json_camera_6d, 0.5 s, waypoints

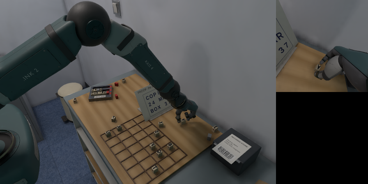R 202 119 869, -5 75 66, 95 -15 26, 18, tips 15 24 125, 15 69 126, 7 44 74. Base. Camera 655, -6 -81 -58
{"arm": {"position": [0.202, 0.119, 0.869], "rotation": [-0.293, -0.641, 0.710, 0.955, -0.153, 0.255], "gripper": 0.018, "thumb": [0.015, 0.024, 0.125], "index": [0.015, 0.069, 0.126], "middle": [0.007, 0.044, 0.074]}, "base": [0.000, 0.000, 0.000]}

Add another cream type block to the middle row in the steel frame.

{"arm": {"position": [0.202, 0.121, 0.871], "rotation": [-0.292, -0.640, 0.710, 0.955, -0.152, 0.256], "gripper": 0.008, "thumb": [0.015, 0.030, 0.125], "index": [0.015, 0.062, 0.126], "middle": [0.007, 0.044, 0.073]}, "base": [0.000, 0.000, 0.000]}
